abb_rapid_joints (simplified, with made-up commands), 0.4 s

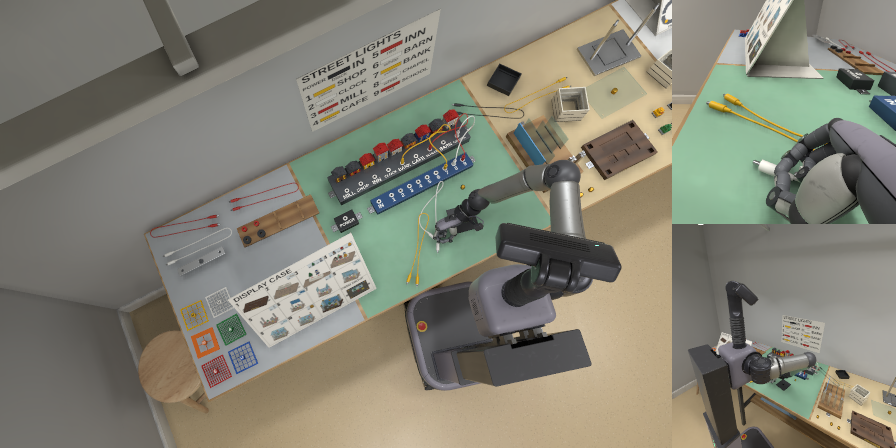R joints 91 22 38 99 10 -27 -77, 298 57 21, -63 19 -75, 30 96 0, 0, tips 13 35 89, 16 42 90, 6 37 56, -8 35 50. Torso joints 823. Base. Camera -34 352 1687, 28 3 -96, -21 -97 -9
MoveAbsJ [90.6,21.5,37.8,99.1,9.5,-26.5,-77.0], v10, fine, tool0;
g_MoveTo 0.0;
Set_thumb [12.7,35.1,88.5];
Set_index [16.2,42.2,90.2];
Set_middle [5.6,37.0,55.6];
Set_ring [-8.3,34.9,49.6];
Set_torso [823.3];
Set_base [0.0,0.0,0.0];

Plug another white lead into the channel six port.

MoveAbsJ [86.7,20.7,38.3,95.2,9.0,-27.1,-78.5], v50, fine, tool0;
Set_thumb [13.6,32.8,88.9];
Set_index [17.7,44.7,90.6];
Set_middle [5.6,37.0,53.6];
Set_ring [-8.3,35.5,48.2];
Set_base [-0.1,0.0,0.0];
